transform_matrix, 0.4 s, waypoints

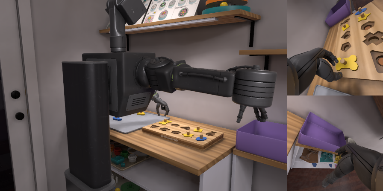R 402 -400 217, 0 1 -100, 85 -52 0, 81, tips 13 -10 103, 18 89 104, 3 90 105, -11 90 102, -24 88 86. L 603 230 86, 0 0 -100, -57 82 0, 29, tips 13 -19 104, 20 -60 105, 5 -60 105, -8 -34 54, -18 -33 48. Base. Camera -526 -718 480, 70 69 -18, 70 -71 -1
right matrix: 0.522 0.853 0.000 0.402 0.853 -0.522 0.007 -0.400 0.006 -0.003 -1.000 0.217; gripper: 0.081; thumb: 0.013 -0.010 0.103; index: 0.018 0.089 0.104; middle: 0.003 0.090 0.105; ring: -0.011 0.090 0.102; little: -0.024 0.088 0.086
left matrix: -0.824 -0.566 -0.001 0.603 -0.566 0.824 0.004 0.230 -0.001 0.004 -1.000 0.086; gripper: 0.029; thumb: 0.013 -0.019 0.104; index: 0.020 -0.060 0.105; middle: 0.005 -0.060 0.105; ring: -0.008 -0.034 0.054; little: -0.018 -0.033 0.048
base: 0.000 0.000 0.000

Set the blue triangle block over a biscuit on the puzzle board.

right matrix: 0.522 0.853 0.001 0.401 0.853 -0.522 0.006 -0.399 0.006 -0.002 -1.000 0.218
left matrix: -0.292 -0.956 0.001 0.592 -0.956 0.292 0.005 0.368 -0.005 0.000 -1.000 0.089; ring: -0.009 -0.034 0.054; little: -0.018 -0.033 0.050
base: -0.001 0.000 0.000
